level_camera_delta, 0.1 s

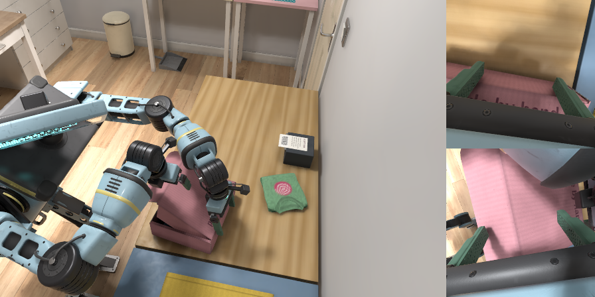R -134 836 669, 21 92 33, 94 -10 -32, 110. L 44 966 629, 22 97 -9, -34 -1 -94, 110. Base. Camera 1813, 3 71 70, 100 -4 0

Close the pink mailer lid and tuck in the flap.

R504504499500500500500 L500500500 B500500500
